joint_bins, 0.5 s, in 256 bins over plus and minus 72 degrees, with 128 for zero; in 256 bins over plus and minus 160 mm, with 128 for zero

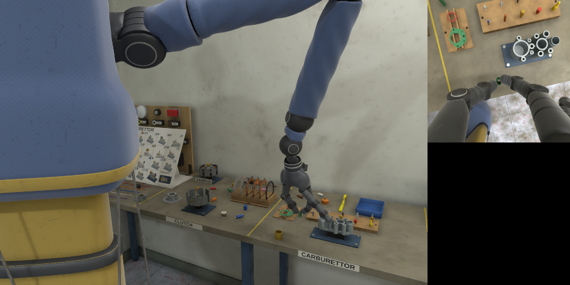R joints 45 112 -111 123 -18 -24 -132, 177 -741 121, 13 -17 -98, -78 -62 0, 60, tips 0 -14 177, 15 12 178, -15 126 155. Torso joints 929. Base. Camera -858 -369 632, 97 -7 -22, -8 -100 -4

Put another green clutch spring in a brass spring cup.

131 115 141 141 104 106 167 77 128 128 128 128 128 128 128 128 128 125 128 128 128
